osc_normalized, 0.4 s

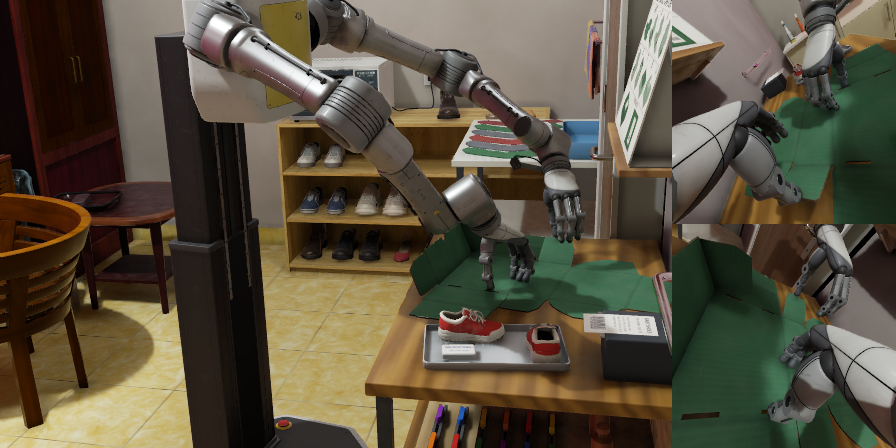R 606 -16 18, 1 0 -100, 51 86 1, 63, tips 12 11 134, 25 91 135, 6 90 135, -11 92 131. L 690 162 68, 10 -19 -98, -43 88 -22, 75, tips 11 -2 134, 25 -94 136, 6 -94 135, -11 -94 131. Base. Camera 1005 -1644 673, -41 86 -30, 91 42 -5

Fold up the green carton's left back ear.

[-0.001, -0.003, 0.001, 0.000, 0.000, 0.000, -0.30, 0.000, 0.000, 0.000, 0.000, 0.000, 0.000, 0.006, 0.002, 0.003, 0.000, 0.000, 0.000, -0.002, -0.042, 0.089, -0.041, -0.010, 0.039, -0.09, 0.006, -0.024, -0.002, 0.000, 0.000, 0.000, 0.000, 0.000, 0.000, 0.000, 0.000, 0.000, 0.000, 0.000, 0.000]
